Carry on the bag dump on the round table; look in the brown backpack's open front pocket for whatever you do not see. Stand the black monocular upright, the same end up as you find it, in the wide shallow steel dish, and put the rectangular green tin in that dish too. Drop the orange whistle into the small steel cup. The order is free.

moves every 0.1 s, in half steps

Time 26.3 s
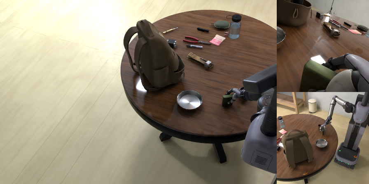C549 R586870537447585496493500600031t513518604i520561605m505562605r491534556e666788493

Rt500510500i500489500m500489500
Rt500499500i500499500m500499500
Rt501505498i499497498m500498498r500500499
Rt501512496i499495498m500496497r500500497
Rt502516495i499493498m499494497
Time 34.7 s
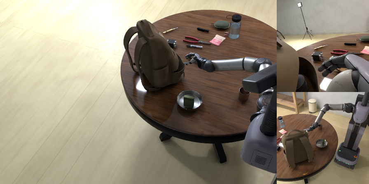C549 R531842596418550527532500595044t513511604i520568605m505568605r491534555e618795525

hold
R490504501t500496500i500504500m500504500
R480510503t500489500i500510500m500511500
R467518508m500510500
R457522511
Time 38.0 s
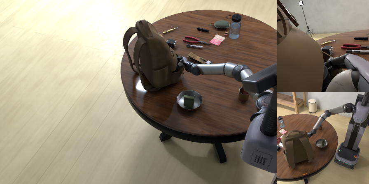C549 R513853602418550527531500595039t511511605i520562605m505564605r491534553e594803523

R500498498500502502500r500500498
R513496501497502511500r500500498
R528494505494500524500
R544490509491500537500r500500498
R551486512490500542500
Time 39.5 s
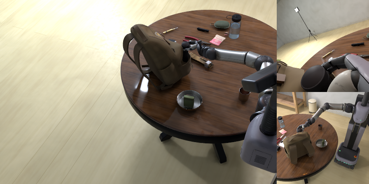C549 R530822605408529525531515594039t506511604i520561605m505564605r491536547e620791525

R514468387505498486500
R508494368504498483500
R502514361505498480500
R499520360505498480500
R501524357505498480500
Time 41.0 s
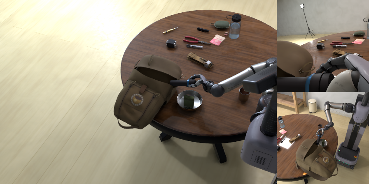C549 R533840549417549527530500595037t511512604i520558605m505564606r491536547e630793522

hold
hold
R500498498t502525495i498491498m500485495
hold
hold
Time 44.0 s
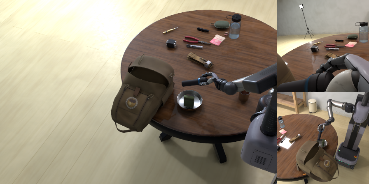C549 R548834546417550526530500595037t513512604i520559605m504563606r491536546e648793512

R488494509498496476500
R483492515495494466500t499525494m501485494
R481492513494494462500
R481492513494492460500
R478492512494492460500
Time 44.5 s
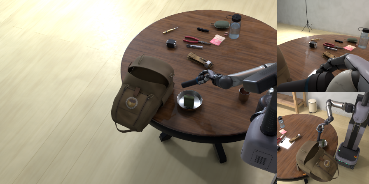C549 R546834548429567522527497596037t512512604i520559605m505563605r491536547e644792515

R478494510496492460500
R477496508496492460500
R475496506496494462500
R475498506494494462500
R474498505494494462500
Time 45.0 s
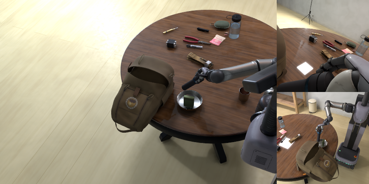C549 R541834551451586516520493598037t512512604i520558605m505563605r491536547e635791520

R474500503494492460500
R476500502496492460500
R475502500496492460500
R475502500496494460500
R475504498496494460500
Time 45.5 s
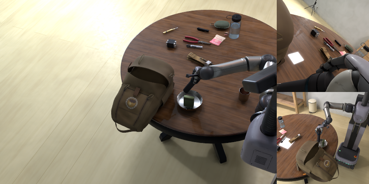C549 R537835551476597511513492599037t512512604i520559605m505563605r491536547e622789524

R475504498494494462500
R475506498494492462500
R474506496494492460500
R476506496496492460500
R476506496496494460500e428500500
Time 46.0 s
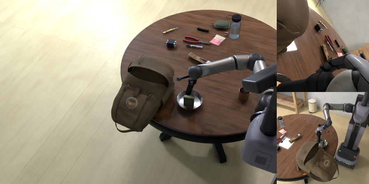C549 R533837551503600506505494600037t512512604i520559605m505563605r491536547e608787526

R476506496497494464500
R482504494497496474500
hold
hold
hold
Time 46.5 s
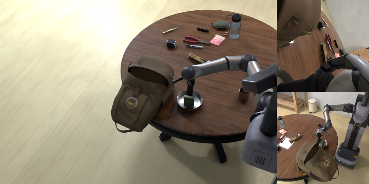C549 R531838551517598505502494600037t512512604i520559605m505563605r491536547e599787525

hold
hold
R499508496501500498500
R501520496501500496500
R500532494502500493500
R500536494
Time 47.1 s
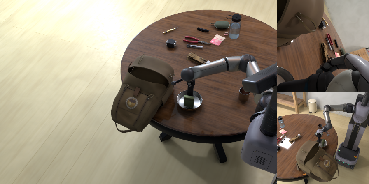C549 R531841550519598506502494600037t512512604i520559605m505563605r491536547e598788525

R498534492503500495500
R498530492503500495500
hold
R501510496
hold
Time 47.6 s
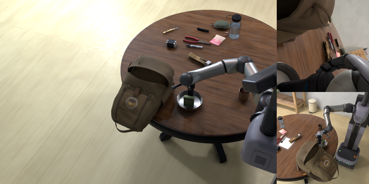C549 R531847550522597507502492600037t512512604i520559605m505563605r491536547e595789525

hold
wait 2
R500500498
R500502498
R500506498
R501506498
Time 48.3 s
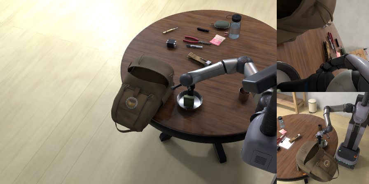C549 R531848550522597507502492600037t512512604i520559605m505563605r491536547e595789525

R501506498
R501506498
R500506498
R500506498
R499506496
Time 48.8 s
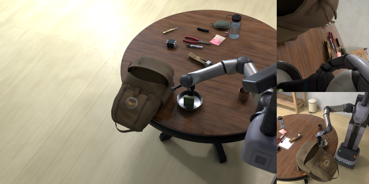C549 R531849550522597507502492600037t512512604i520558605m505563605r491536547e595790525

R501508496
R501496498
hold
hold
hold
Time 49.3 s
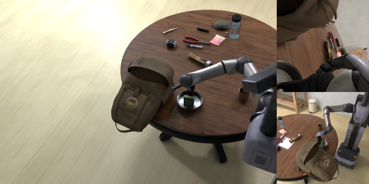C549 R531849550522597507502492600037t512512604i520558605m505563605r491536547e595790525

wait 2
R500498498t500514498i499496499m500491497
Rt500501500i500499500m500499500
Rt500499500i500501500m500501500
Rt500498500i500503500m500503500
Rt500497500i500504500m500504500
Rt500495500i500510500m500507500r500500502
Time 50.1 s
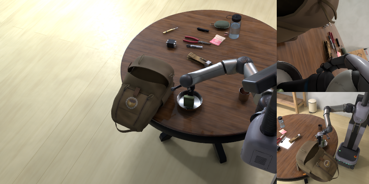C549 R531849550522597507502492600043t512509604i520561605m505566605r491536547e595790525

Rt501488500i500517501m500513500r500499504
Rt501492500i500515500m500510500r500498507
Ri499509500r500498506
hold
R501494498r500500503
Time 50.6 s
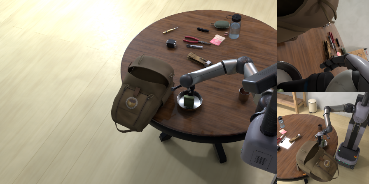C549 R531849550522597507502492600066t513499605i520578606m505578606r492534554e595790525

R503486497
R506478499t500501500r500500502
R506468499
R506462499
R505452497
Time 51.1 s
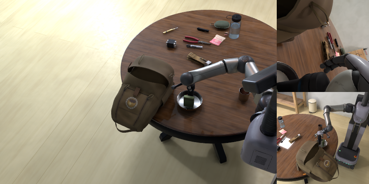C549 R532845550522597507502492600066t513500604i520578606m505578606r492534556e596788525

R503442497
R503428497
R501422498
R501426498
R501442498
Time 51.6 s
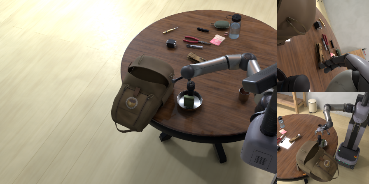C549 R532832549522597507502492600066t513500604i520578606m505578606r492534556e598784525

hold
hold
hold
hold
hold
R500484484499506511500
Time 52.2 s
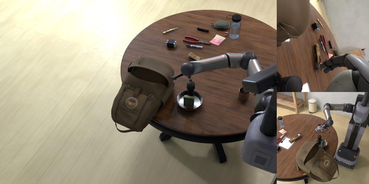C549 R532828550522597507502492600066t513500604i520578606m505578606r492534556e598783525

R499472471495512522500
R499460455494520533500
R497458447491524537500
R490464438490526542500
R486474436490526542500
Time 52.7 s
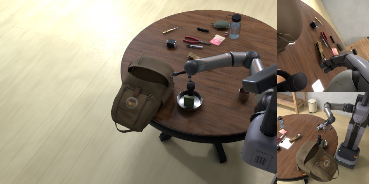C549 R531822541502600501516499599066t513500604i520578606m505578606r492534556e602782525

R481488433490526542500e511506501
R476498432490526542500e502512501
R474510432490526542500
R471516433491526544500
R471520433491526544500
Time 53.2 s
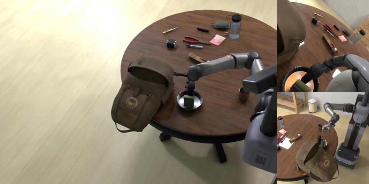C549 R525821528473596497532512594066t513500604i520578606m505578606r492534556e603783526

R471520433491526544500
R469520436489526544500
R469522436489526544500
R469522434488526542500
R471524433490526542500
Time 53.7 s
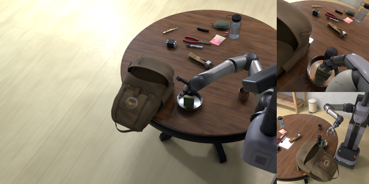C549 R518826515444583498542530586066t513500604i520578606m505578606r492534556e601786526

R469526434490526542500
R467530436491526544500
R466532439491526544500
R464536441491526544500
R463542445491526544500e456542491
